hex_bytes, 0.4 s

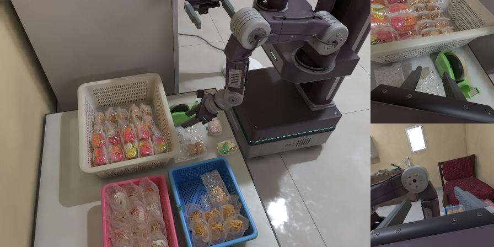R 99 517 839, 32 7 -94, -95 -1 -32, 110. L 9 933 787, -63 76 18, 28 0 96, 53. Camera 1025, 0 77 63, 100 0 0

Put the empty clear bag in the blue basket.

8008008008008008000006947F997B80A8007EB84A
